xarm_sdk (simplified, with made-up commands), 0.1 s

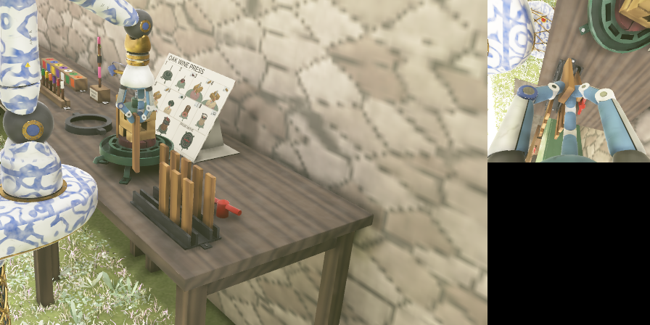R 357 27 239, 0 -1 -100, 99 -15 0, 5, tips 0 -15 145, 4 7 142, -6 7 143. Base. Camera -350 -1331 764, 58 72 -39, 80 -60 8
arm.set_servo_cartesian([357.3, 27.4, 239.1, -179.8, 0.7, 81.3])
arm.set_gripper_position(31)
arm.move_thumb(0.0, -14.6, 145.0)
arm.move_index(4.4, 7.1, 142.1)
arm.move_middle(-5.6, 7.0, 142.5)
base.move(0.0, 0.0, 0.0)

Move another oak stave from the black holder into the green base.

arm.set_servo_cartesian([357.7, 92.1, 246.9, -179.8, 0.0, 75.3])
arm.set_gripper_position(179)
arm.move_thumb(0.0, 15.0, 124.2)
arm.move_index(-23.1, -13.3, 113.2)
arm.move_middle(23.1, -13.4, 113.6)
